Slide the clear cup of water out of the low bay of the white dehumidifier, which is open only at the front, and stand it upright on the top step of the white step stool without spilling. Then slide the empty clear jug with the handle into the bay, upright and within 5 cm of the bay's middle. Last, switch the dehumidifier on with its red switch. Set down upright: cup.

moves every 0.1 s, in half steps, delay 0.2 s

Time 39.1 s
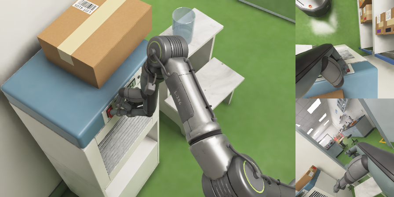C557 R667682493407519470469498595114t518487647i525624648m505625649r485625645l467623622e751750455 L475703370412547499454414520000t525448596i521443648m507448588r488452578l474454571e543677309

hold
Li499499500
L495504503
L502504498i500501500
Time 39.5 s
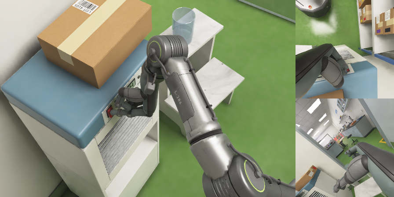C557 R667682493407519470469498595114t518487647i525624648m505625649r485625645l467623622e751750455 L475702370412547500454414521000t525448596i520441649m507448588r488452578l474454571e544677309

L516504491502500502500i500504499
L532504479502498502500i500502499
L554500471501494504500
L572498472503488505500i500499500
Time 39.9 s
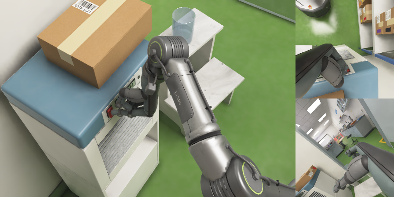C557 R667682493407519470469498595114t518487647i525624648m505625649r485625645l467623622e751750455 L476703370412547500454414521000t525448596i520443648m507448588r488452578l474454571e543677308

L585500480505482507500i500498501
L594502488505480507500
L592502488503482507500
L580502484i499498501
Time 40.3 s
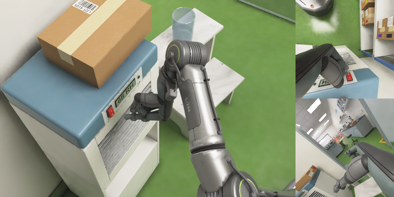C557 R667682493407519470469498595114t518487647i525624648m505625649r485625645l467623622e751750455 L486704366410544495456412516000t525448596i521445647m507448588r488452578l474454571e541680302

L558502482
L533500488
L516498493500498498500
L507498497
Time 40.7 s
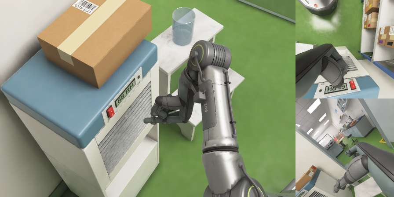C557 R667682493407519470469498595114t518487647i525624648m505625649r485625645l467623622e751750455 L498704364410542490457410513000t525448596i520443648m507448588r488452578l474454571e543679298

hold
hold
hold
hold
hold
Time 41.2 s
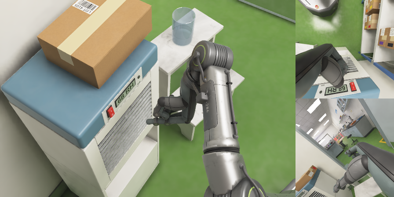C557 R667682493407519470469498595114t518487647i525624648m505625649r485625645l467623622e751750455 L499704363410542489457411513000t525448596i520443648m507448588r488452578l474454571e544679298

L504498499
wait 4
Lt500499503i500497501m500500501
Lt500500518i499481505m500499512r500501506l500501501
Lt497519543i500457504m498485539r499498530l501503517
Lt494552547i502446500m497449555r497466559l499488546
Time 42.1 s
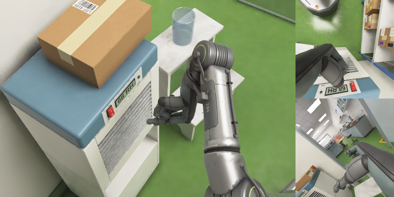C557 R667682493407519470469498595114t518487647i525624648m505625649r485625645l467623622e751750455 L500704363410542489457411513000t525448596i520442648m507448589r488452578l474454571e544679298

Lt494562528i504460497m498434542r497434556l494449554
Lt497539508i504479497m500448517r499436530l493424529
Lt499517499i503487497m501478502r500458504l495442502
Lt500506498i502490497m500491499r500481498l499478494
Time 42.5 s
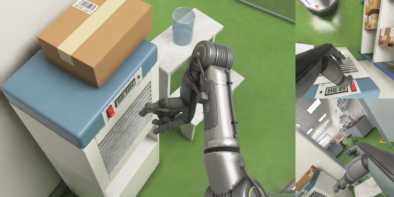C557 R667682493407519470469498595114t518487647i525624648m505625649r485625645l467623622e751750455 L500704363410542489457411513082t519494649i522389652m504401647r485419641l472438621e544679298

Lt500504499l500493497
Lm500497500l500497499
Ll500497499
Ll500498499
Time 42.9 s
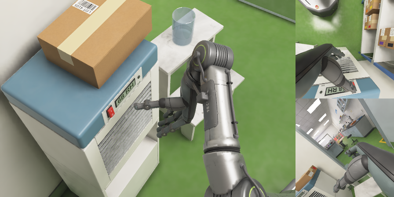C557 R667682493407519470469498595114t518487647i525624648m505625649r485625645l467623622e751750455 L500704363410542489457411513114t518512647i525379649m505376649r485375645l467381624e544679298

hold
hold
hold
hold
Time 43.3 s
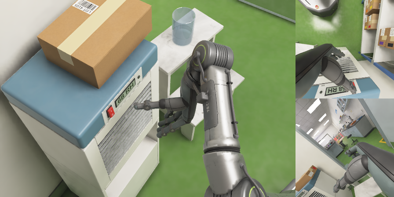C557 R667682493407519470469498595114t518487647i525624648m505625649r485625645l467623622e751750455 L500704363410542489457411513114t518513647i525379649m505375649r485375645l467378623e544679298

hold
hold
hold
hold
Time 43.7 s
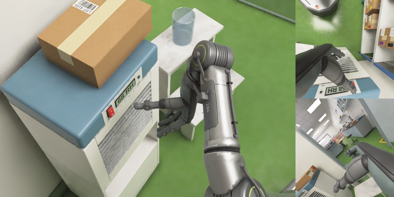C557 R667682493407519470469498595114t518487647i525624648m505625649r485625645l467623622e751750455 L500704363410542489457411513114t518513647i525379649m505375649r485375645l467377622e544679298

done
